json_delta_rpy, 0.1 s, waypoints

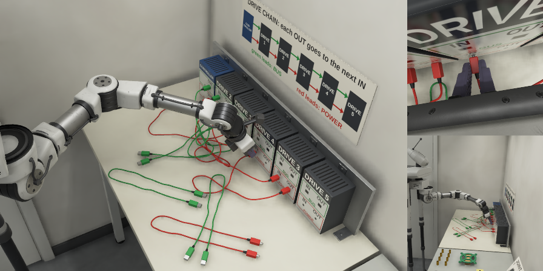R 917 20 56, 49 3 -87, 6 -100 0, 14. Base. Camera 337 -820 1053, 32 66 -68, 90 -43 1

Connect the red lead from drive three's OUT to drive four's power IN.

{"arm": {"position": {"x": 11.9, "y": -0.2, "z": -1.1}, "rotation": {"roll": -0.8, "pitch": -1.4, "yaw": -0.3}, "grip": 0.00}, "base": {"forward": 0.0, "left": 0.4, "turn_left": 0.0}}
